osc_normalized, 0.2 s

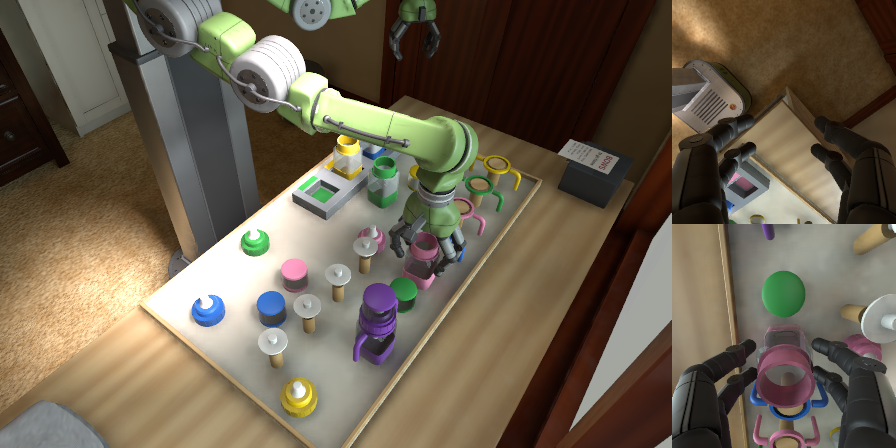R 649 -75 77, 0 1 -100, -100 -7 0, 61, tips 18 -38 147, 18 39 147, -18 39 147, -18 -39 147. L 264 485 141, 0 0 -100, 68 74 0, 66, tips 18 41 146, 18 -41 146, -18 -41 146, -18 41 146. Base. Camera 883 -626 760, -43 54 -72, 78 62 0

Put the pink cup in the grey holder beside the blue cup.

[0.000, 0.000, 0.000, 0.000, 0.000, 0.000, 0.41, 0.000, 0.015, 0.000, 0.000, -0.013, 0.000, 0.000, -0.013, 0.000, 0.000, 0.019, 0.000, 0.000, 0.000, 0.000, 0.000, 0.000, 0.000, -0.06, 0.000, 0.000, 0.000, 0.000, 0.000, 0.000, 0.000, 0.000, 0.000, 0.000, 0.000, 0.000, 0.000, 0.000, 0.000]
